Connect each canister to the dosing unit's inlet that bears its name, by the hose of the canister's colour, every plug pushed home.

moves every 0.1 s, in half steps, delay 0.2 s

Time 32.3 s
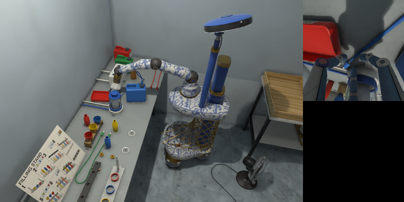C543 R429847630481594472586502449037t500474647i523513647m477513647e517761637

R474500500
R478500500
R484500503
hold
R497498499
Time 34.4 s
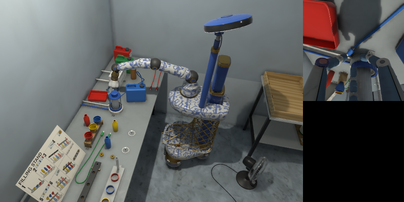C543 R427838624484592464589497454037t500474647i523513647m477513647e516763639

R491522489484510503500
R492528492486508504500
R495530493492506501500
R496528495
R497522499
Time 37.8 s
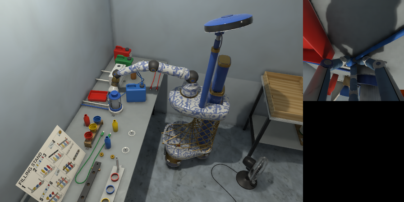C543 R424852621479586454585493447018t500483647i511511645m484510647e513770642

R500500496t500537474i464475463m541476458
R503478497t500539469i463474456m539474453
R501452497i465475458m533474458
R502434499t500537473i468477465m527475467
R500424500t500532478i472479472m523477474
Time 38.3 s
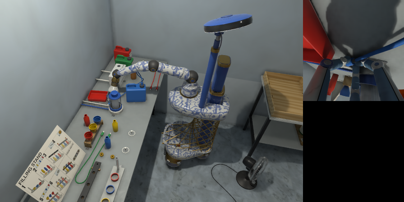C543 R424849621479586454585492447008t500484645i506508642m499510641e514767642

R500424500t500530481i474481476m520479478
R500448500
hold
Ri473481475
hold
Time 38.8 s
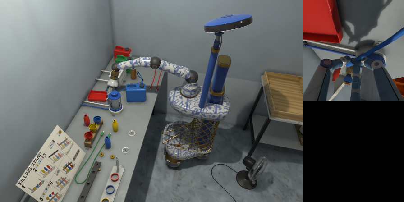C543 R425833621479586454585492447009t500483646i507508643m498510641e517762642

R503496501
R508478508
R514454518504500500500
R528426530520498500500e531442480
R540412539533496501500t500532479i471480472m523478475e545426463
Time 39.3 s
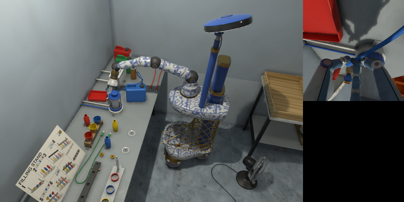C543 R425831622479586454585492447009t500483646i507508643m498510641e518758643

R549406544542494502500t500535475i468478467m526476470
R549412549545494503500t500538471i465477461m529474464
R550416553546492502500t500540469i464476458m530474461
R551420554548488499500
R548426558548486499500
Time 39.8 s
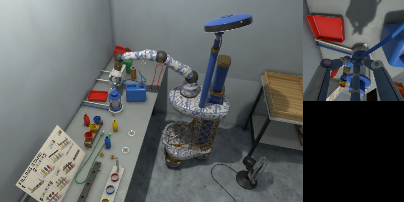C543 R435811632478595478586508450009t500484646i507508643m498510641e529743636

R545432561550484501500
R542438563550482501500
R539444566549480499500
R530452570549476499500e542472495
R525460574549472499500e540472507
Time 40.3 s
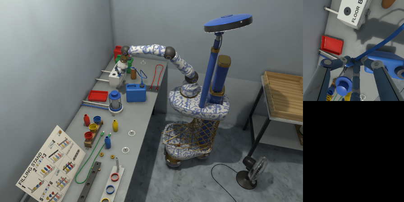C543 R447793648476596516591528469009t500484646i507508643m498510641e542730629

R517470575549470499500e534476509
R509478579549470497500e529478518
R499488581548468495500e520482533
R492496584545464494500e514486544
R485506582541462494500e508490551
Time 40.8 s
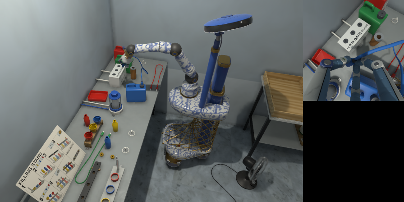C543 R452784668469582547594533504009t500484646i507508643m498510641e552723631

R478514581539462494500e501496554
R471522582538462493500e491502556
R465530582535462492500e484510555
R459538583533462490500e475516554
R454542582532462489500e469524550
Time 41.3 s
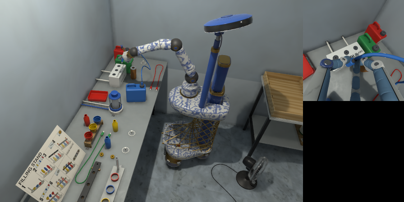C543 R447785690455564562588519544009t500484646i507508643m498510641e553722644

R452548581530462489500e463530546
R451552579528464488500
R454552571522470491500
R460546558515480494500
R470538543507490497500
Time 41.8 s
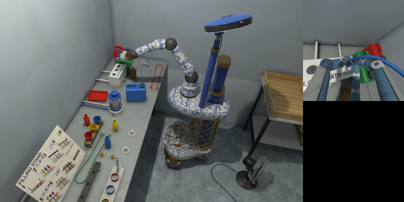C543 R435795711440552561569495572009t500484646i507508643m498510641e544728657

R479528528e473528507
R488516514t500538472i466477462m528474465e482516499
Rt500534477i470479470m524477473
Rt500530481i473481475m521479478
hold
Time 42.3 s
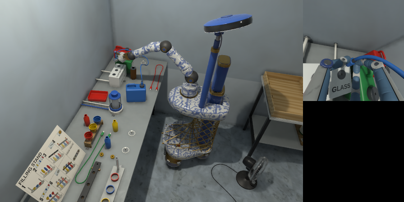C543 R427804721436549559561487578009t500484646i507508643m498510641e536736661

hold
R511506500498500501500
R522514500496500502500
R526524500496500502500
R524532501496500500500
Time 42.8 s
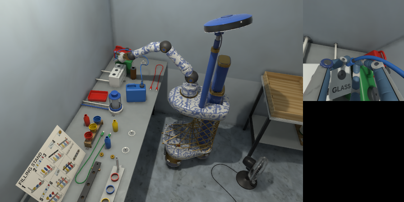C543 R428805721436549558561488578009t500483646i507508643m498510641e536736660

R518534501496500500500
R513530499
R506522498
R502518499
R501514502
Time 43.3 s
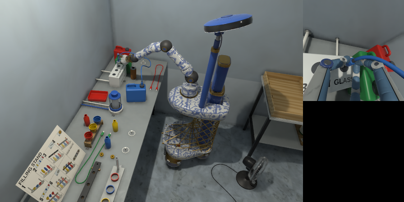C543 R433812721435551557562491578009t500483646i507507643m498510641e537735661

R501514502
R500514500
R500516500t500532478i471480472m523478475
R497514499t500536475i468478467m526476470
R497510499t500539471i465477461m528474465
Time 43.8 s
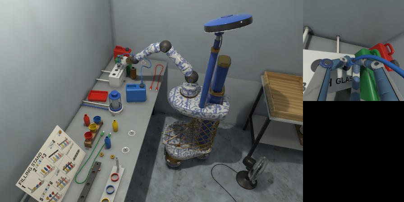C543 R434816721435551557562491578009t500483646i508507643m498510641e536737663

Rt500540469i463476458m529474462
hold
hold
hold
hold
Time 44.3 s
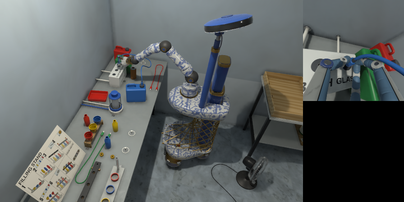C543 R434817721435551557562491578009t500484646i508507643m499510641e536737663

hold
hold
R498512501498500501500
R497524499496500502500
R497532499496498502500
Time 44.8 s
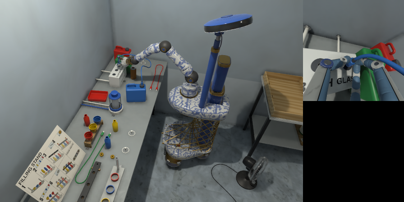C543 R433817721435551557562491578009t500484646i508507643m499510641e536737663

R497538499494498500500
R498538501
R498534501495500498500
R496516500498500496500
R496504502503500492500
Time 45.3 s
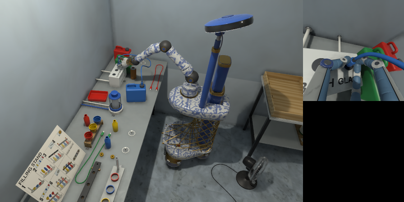C543 R434820721433550555562495579010t500484645i510507643m502511640e536738666

R496502502
hold
hold
Ri462476457
hold
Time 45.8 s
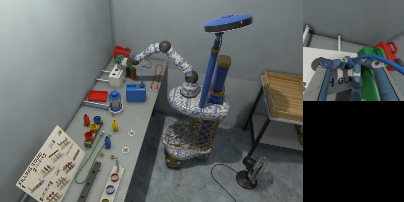C543 R434819721435551556562493578009t500484645i509508643m501511640e535738664

Re492504486
Re487504469
Re482506458
Re482508458
R496502502502500499500m528474462e483510459
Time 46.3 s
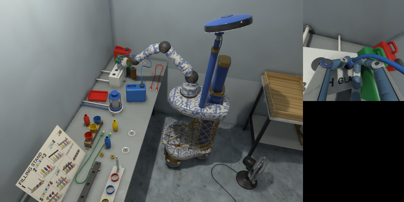C543 R434819721435551556562493578009t500484645i509508643m501511640e534738661

R498500501t500532478i468479469m523477472e488508471
R498498501t500513492i487490490m505488492e496504484
Rt500494500i509503502m484501504e497502493
R500498500t500490501i514506503m479505506
R509484490497502499500t500489502i515506504m480505506
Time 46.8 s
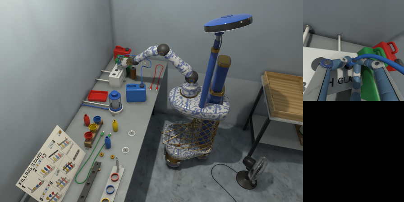C543 R434819721435551556562493578010t500484645i509508643m500511641e532739654

R523468477494506496500t500492502i512505503m484503504
R538454467491508493500t500498501i508503502m493500502
R545448462489508494500t500501500m498499501e507502362
R546440459490508496500m500499500e508518354
R558430452487512495500i501500500
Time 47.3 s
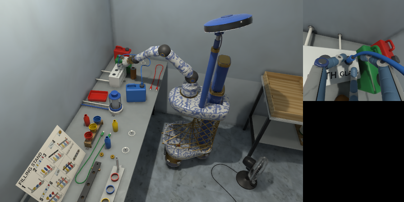C543 R438814717438555556564494577039t500472647i524514647m477514647e534736643

R574424445484516494500
R587424439481518491500i497499499
R592430440478518490500
R596438440477520488500i497499499
R599446441475522487500
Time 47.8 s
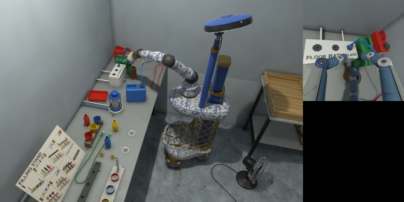C543 R455797704446566553571501571039t500474647i526515647m477513647e542738612

R601456440474522485500
R603464441472522486500i499499500
R606476442470524485500
R609490445467526484500
R606506449466526482500
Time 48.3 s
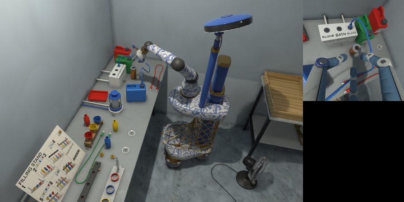C543 R481785688462581544582507557037t500474647i523514646m477513647e557735598

R605520451465526480500
R601536455464528481500
R596552460464528481500
R590568466464528481500
R582582472466526482500
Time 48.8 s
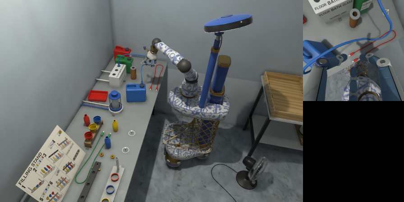C543 R511789673484596522594509532037t500474647i523513646m477513647e567734593

R564598482469524483500
R544612490471522484500
R520622502475518487500e438492554
R500624511481514491500e421500564
R487614516486510493500e417510565
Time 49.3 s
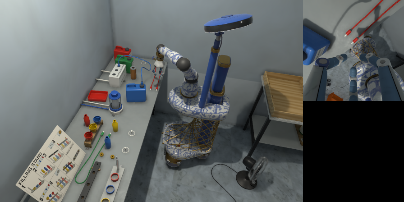C543 R527810667499600498599501512037t500474647i523513646m477513647e563732597

R480598519490508496500e426512566
R481574517493506499500e444516552
R485550511496504500500
R492528506498502501500
hold
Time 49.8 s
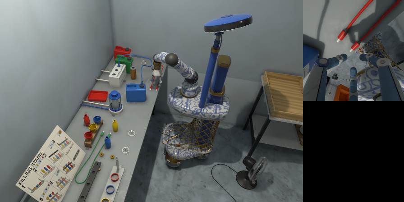C543 R524838670505599484600495503037t500474647i523513646m477513647e544735614

hold
R500498500500500500500
hold
hold
hold
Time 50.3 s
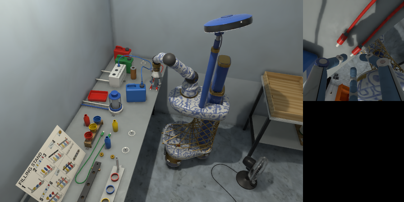C543 R523841671505598483600496502037t500474647i523513646m477513647e541736616

hold
hold
hold
R502502506494502500500
R505502511486504502500
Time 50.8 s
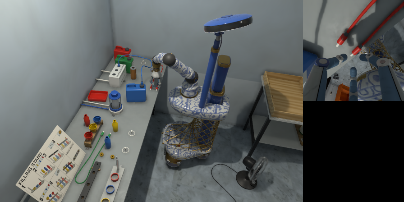C543 R523841671505598483600495502037t500474647i523513646m477513647e541737616

R506506515477506503500
R507508517472508505500
R507512517467510505500
R508518514467508505500
R505524511474506505500
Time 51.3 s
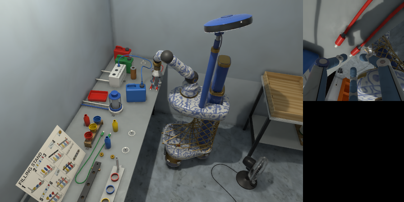C543 R524843674501594466600498498036t500474647i523513646m477513647e534737632

R506528508482504503500
R503528507
R502524504498502501500t500503500i498499500m503499500e481522512
R502518499t500505500i496498500m505498500
R502512499t500505500i496498500
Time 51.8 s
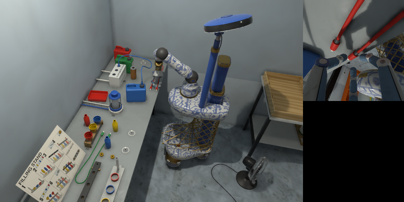C543 R525848676497587451600500494036t500474647i523513646m477513647e529742644

R500512500t500505500i497498501m505497500
R500514500t500505500i498498501m505497500
R500514500t500505500i499498502m505497500
R499514498t500501500i505501502m505497500
R498514496m505497500
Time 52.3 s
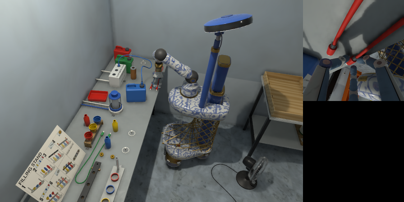C543 R526852676497587451600500493021t500480647i513510645m483510647e526745645

R498516496t500502499i505500502m501499499
Rt500518491i486489492m520488486
R500512496499500498500t500532480i471479475m536479467
R501496497t500541468i463474457m543474449
R503474497t500540469i465475458m537474454
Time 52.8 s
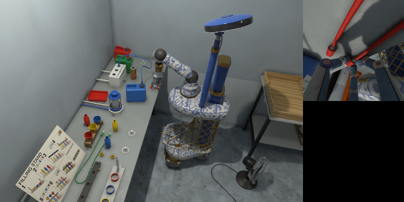C543 R525853676496587451600500493014t500482646i509509643m488508646e526745645

R501450497t500539472i467476463m532475461
R500436500t500534477i471479471m527477470e530464479
R500426500t500530481i474481476m523478475e536462476
R500426500t500534477i471478471m527476470e538460477
R500450500t500537473i467477465m530474464
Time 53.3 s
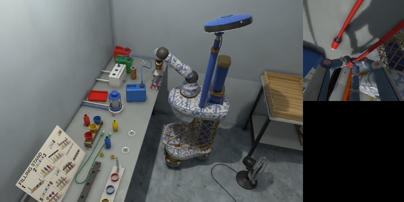C543 R525844676497587451600500493009t500483646i507508642m496509643e531740642

R500480500t500540469i465475459m533473458
hold
hold
R502476510500502500500
R504448520501508497500
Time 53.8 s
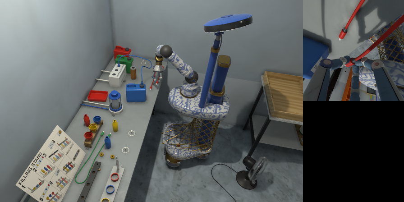C543 R525834675497587451600499493009t500483645i507508642m496509643e536734640

R510416533501522493500e533472497
R511398541502536488500e534472494
R502392545501550487500e526480495
R490398548500562485500e513492499
R475410550497570484500m532472459e495504504
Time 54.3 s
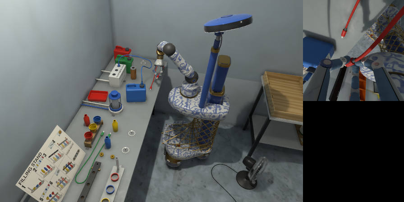C543 R527818682494588453598495479009t500483645i507508642m496509643e543729639

R465418552496574484500e490506513
R460426554493576488500e504494524
R458434555491578489500m534474457e521482530
R459440557488578492500e524484531
R458444561487580495500e517488530
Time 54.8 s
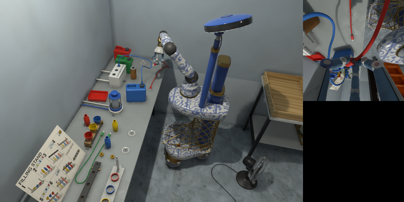C543 R520795695479589459567483427009t500483645i506508642m496509643e544728641

R457452564484580498500e502500530
R454458567484578503500e486510530
R449466574482574508500
R442472579481570510500
R437482587481566517500
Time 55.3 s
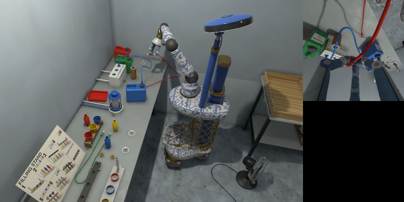C543 R508781711458585470504469405009t500483645i507508642m497509643e546726649

R430488590485560521500
R427496594489550526500
R424504593494542533500
R430510586498546542500e481522517
R438512574499554550500e483514490
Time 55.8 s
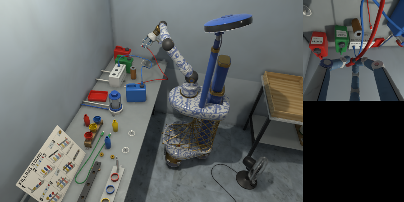C543 R491776733434574487462452421009t500483645i507508642m497509643e540732661

R447514559497562554500e483506470
R452516551490566554500e483504459
R458516544484570550500e480508452
R461518540479570543500
R463518535471570540500
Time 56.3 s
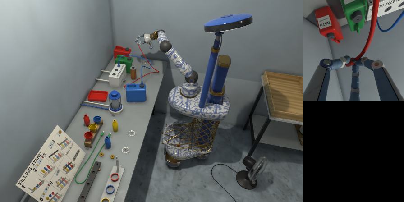C543 R473778754411537526455426450009t500483645i507508642m497509643e535736658

R465516534464570539500
R466516532456566536500
R465516530449562533500
R467516529443554530500
R470516528442546527500
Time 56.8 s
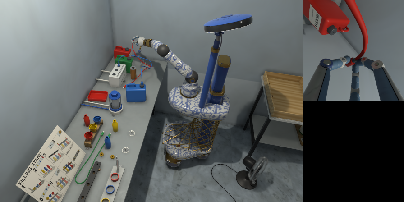C543 R464781764426523563467406496009t500483645i507508642m497509643e531739651

R475514524445534523500
R480504519453522522500
R483498516458514520500
R483504516455510521500e562502602
R479510517443506529500e556524607
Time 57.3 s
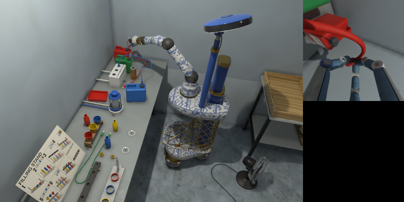C543 R457785771444542571496413549009t500483645i507508642m497509643e543733668

R474518520433502537500e555546620
R472518525429494543500
R472520525433488548500
R470522526444484547500
R470526526457486542500
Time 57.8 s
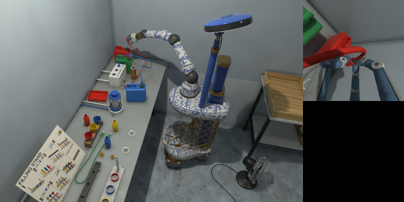C543 R451788777431557544520456588009t500483645i507508642m497509643e560745703

R471530523476490525500
R472528516
R480516504499498503500
hold
hold
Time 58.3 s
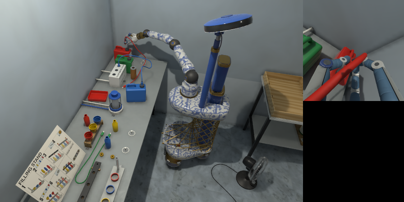C543 R444793782416548525520485597009t500483645i507508642m497509643e559762714

R499502498
hold
hold
hold
hold
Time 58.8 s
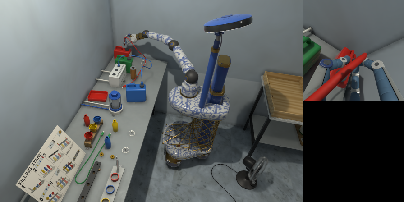C543 R443794782415547525520485597009t500483645i507508642m497509643e559763714

hold
hold
hold
hold
hold
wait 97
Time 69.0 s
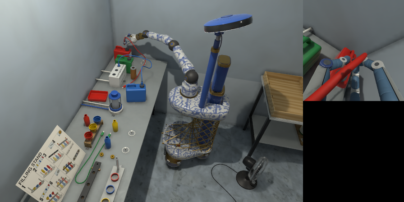C543 R443794782415547525520485597009t500483645i507508642m497509642e559763714

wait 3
R509506507497500499500
R520514516496500500500
R526524520494500500500
R523530519
R515530511
R509528507498500501500t500536475i468477467m530476465
R505522502t500531480i473480475m526478473
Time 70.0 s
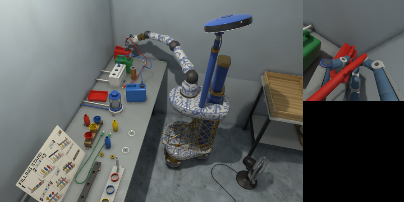C543 R448799786415548523520488597009t500483645i507508642m497509642e562767717

R502518499t500530482i474481477m524479475
R500514500t500530481
R500514500
R500516500
R498520501t500534477i470479471m528477469
